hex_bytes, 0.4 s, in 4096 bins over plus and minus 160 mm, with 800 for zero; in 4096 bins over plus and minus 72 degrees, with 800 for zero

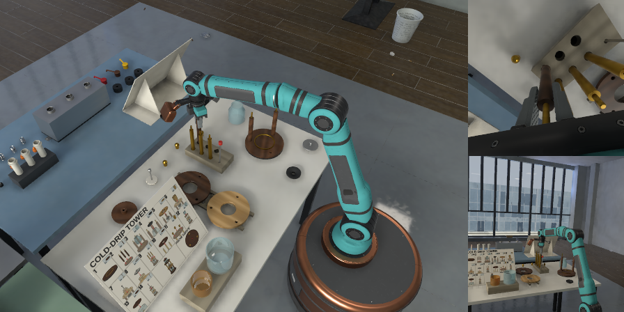R -137 1174 1222, 0 100 0, 44 0 -90, 21. Base. Camera 1340, 2 75 66, 100 -2 0

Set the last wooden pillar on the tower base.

B3AA236D07F680359EE90800800800
